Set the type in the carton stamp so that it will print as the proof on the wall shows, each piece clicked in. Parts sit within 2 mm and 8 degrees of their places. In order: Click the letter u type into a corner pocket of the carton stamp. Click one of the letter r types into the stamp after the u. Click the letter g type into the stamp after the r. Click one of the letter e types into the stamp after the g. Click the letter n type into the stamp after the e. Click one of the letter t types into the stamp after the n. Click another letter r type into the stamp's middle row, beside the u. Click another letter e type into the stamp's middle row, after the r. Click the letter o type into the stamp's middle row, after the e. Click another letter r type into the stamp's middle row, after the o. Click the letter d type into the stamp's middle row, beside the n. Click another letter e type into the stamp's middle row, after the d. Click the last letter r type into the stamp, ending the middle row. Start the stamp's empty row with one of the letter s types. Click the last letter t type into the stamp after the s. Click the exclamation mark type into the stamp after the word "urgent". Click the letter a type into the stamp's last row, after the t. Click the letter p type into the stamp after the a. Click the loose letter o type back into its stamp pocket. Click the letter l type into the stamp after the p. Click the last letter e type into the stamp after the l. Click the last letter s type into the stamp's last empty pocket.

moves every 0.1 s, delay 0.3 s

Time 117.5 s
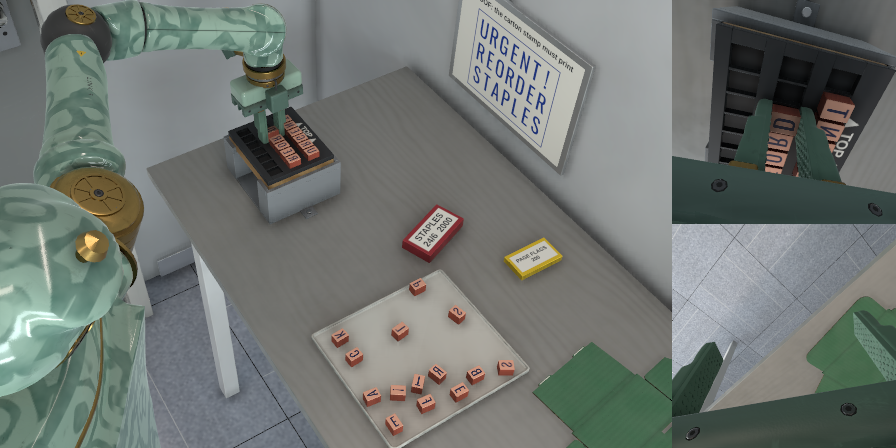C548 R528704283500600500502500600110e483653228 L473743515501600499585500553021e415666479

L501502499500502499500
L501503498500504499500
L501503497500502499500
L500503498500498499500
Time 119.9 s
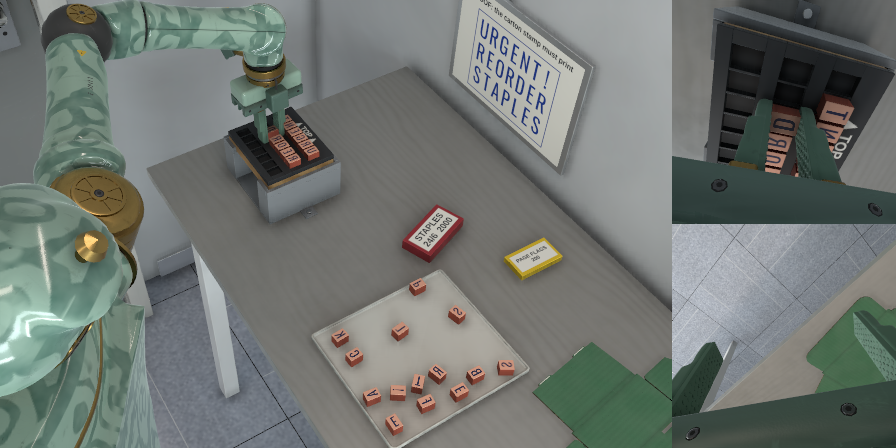C548 R528704283500600500502500600110e483653228 L474743516500600499584500554021e416666479

L502502499500497499500
L503503498
L503503496500502499500
L502502496500503499500
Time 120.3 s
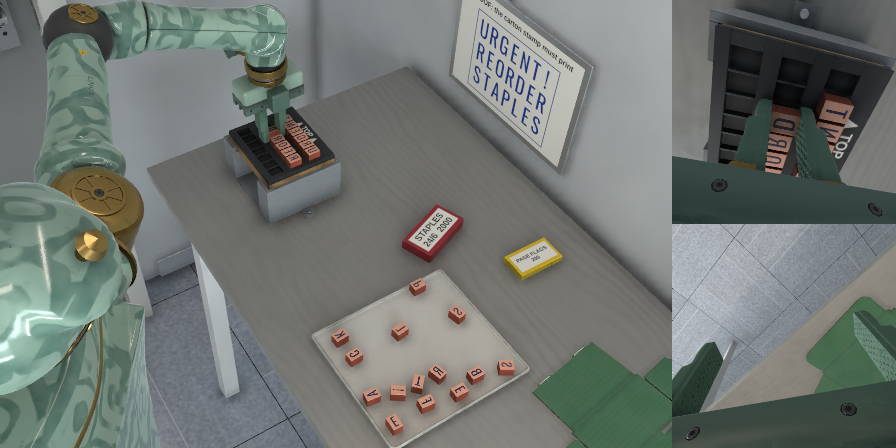C548 R528704283500600500502500600110e483653228 L474743516500600500584500554021e415666479

L501503497
L501503497
hold
hold
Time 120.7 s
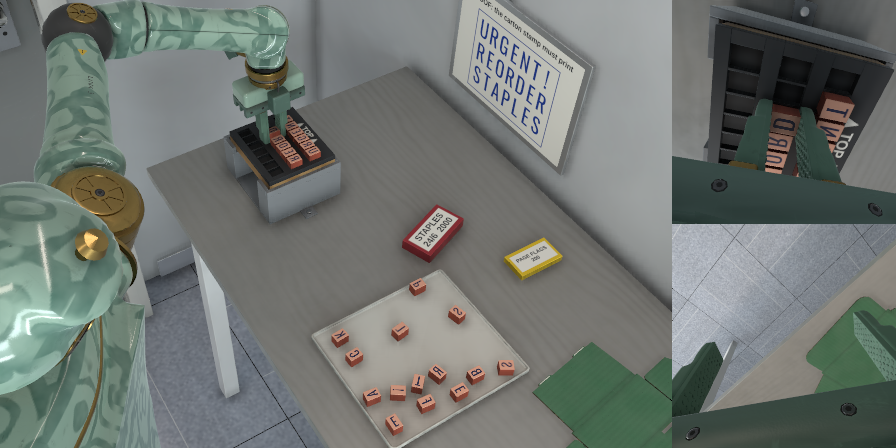C548 R528704283500600500502500600110e483653228 L474743515500600501585499553021e415666479

L500496498498498499500
L500490498
L499490500
L500495500
hold
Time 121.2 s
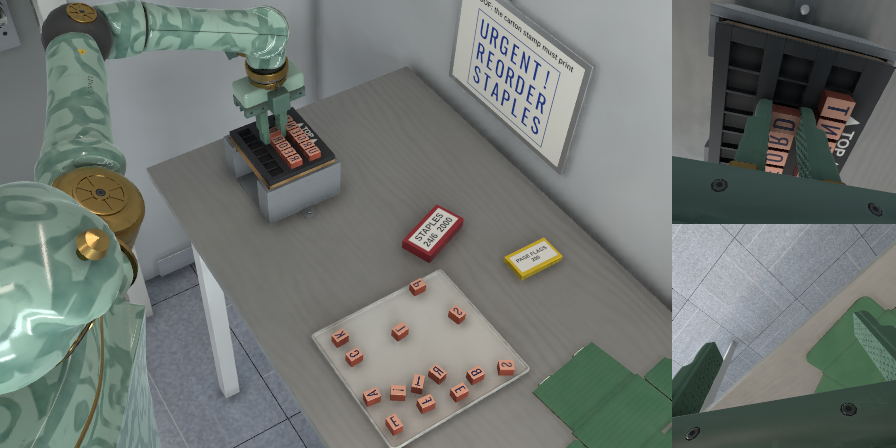C548 R528704283500600500502500600110e483653228 L474743515501600500585500553021e415666479

hold
hold
hold
L499495500500499501500
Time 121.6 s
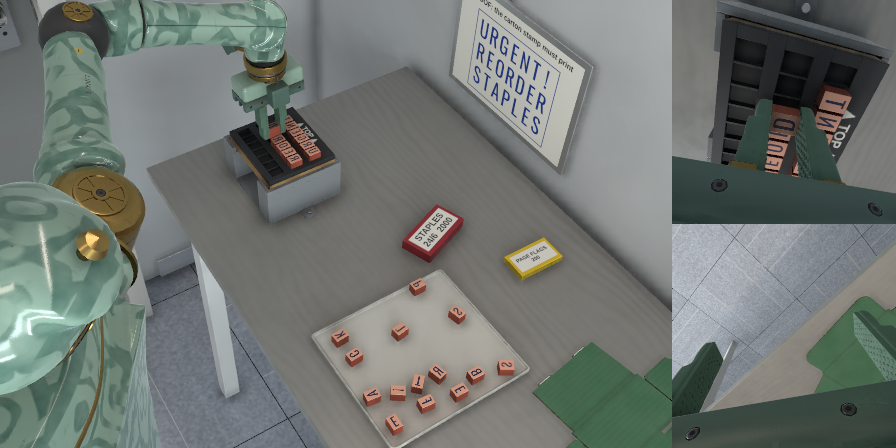C548 R528704283500600500502500600110e483653228 L474740515501600499584499554021e414665479

L501490497
L510489485500500501500
L520492471
L529497459
